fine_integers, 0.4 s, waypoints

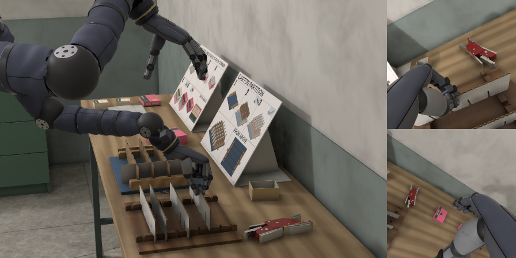R 558 -69 463, 0 0 -100, 100 0 0, 96, tips 15 -12 123, 21 106 124, 4 106 125, -13 107 122, -28 104 102. L 629 162 82, 12 -24 -96, -98 -19 -7, 0, tips 15 -40 125, 24 -53 126, 6 -53 125, -10 -41 62, -21 -39 56. Base. Camera 509 -1454 789, 6 95 -31, 100 -7 -1
55817,-6928,46296,-22212,-22211,9,9600,1492,-1205,12306,2112,10565,12424,394,10633,12532,-1256,10668,12163,-2816,10435,10223,62901,16155,8185,23114,-19217,3812,0,1508,-4023,12460,2376,-5276,12628,581,-5340,12510,-971,-4052,6215,-2058,-3895,5632,0,0,0

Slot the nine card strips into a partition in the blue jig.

55800,-6928,46306,-22215,-22213,5,9600,1492,-1200,12307,2112,10562,12425,393,10631,12533,-1256,10666,12164,-2816,10434,10224,62679,17857,14089,23410,-18961,3858,48,1723,-5804,11738,2102,-4129,12218,533,-4541,12111,-965,-4053,5782,-2059,-3972,5286,5,1,0
